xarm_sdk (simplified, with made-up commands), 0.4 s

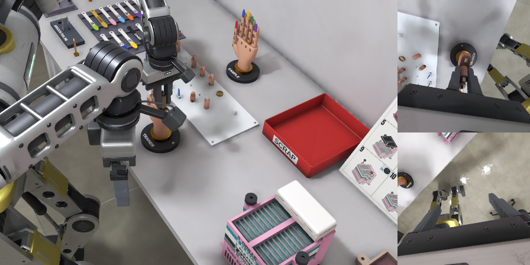R 295 -274 1157, 0 0 -100, 0 -100 0, 110. L 380 115 953, 1 1 -100, -89 -45 -1, 16. Base. Camera 334 -767 1758, 11 68 -72, 99 -10 6
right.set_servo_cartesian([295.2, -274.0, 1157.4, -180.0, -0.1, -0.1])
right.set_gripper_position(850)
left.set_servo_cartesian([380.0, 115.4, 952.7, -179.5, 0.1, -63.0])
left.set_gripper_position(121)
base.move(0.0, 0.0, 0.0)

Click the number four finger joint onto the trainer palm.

right.set_servo_cartesian([295.9, -273.9, 1156.8, -180.0, 0.0, -0.1])
left.set_servo_cartesian([379.5, 115.6, 930.2, -180.0, 0.1, -63.0])
left.set_gripper_position(0)
base.move(-0.1, -0.1, 0.0)
